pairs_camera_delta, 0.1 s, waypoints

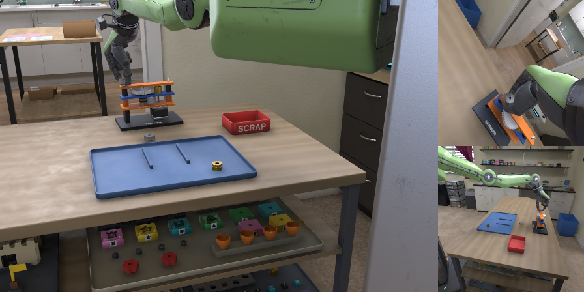R -250 -176 1188, 21 90 37, -65 -16 74, 11, tips 16 28 124, 15 65 125, 6 43 66, -10 42 58. Base. Camera 1245, -1 -93 -36

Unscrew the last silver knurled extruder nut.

position x=+1 y=+1 z=+0 rotation rx=+5.0 ry=-9.6 rz=-9.5 grip=-11 thumb thumb_x=+0 thumb_y=+6 thumb_z=-1 index index_x=+1 index_y=-7 index_z=-1 middle middle_x=+0 middle_y=+1 middle_z=-1 ring ring_x=+0 ring_y=+0 ring_z=+0 | base forward=+0 left=+0 turn_left=+0.0
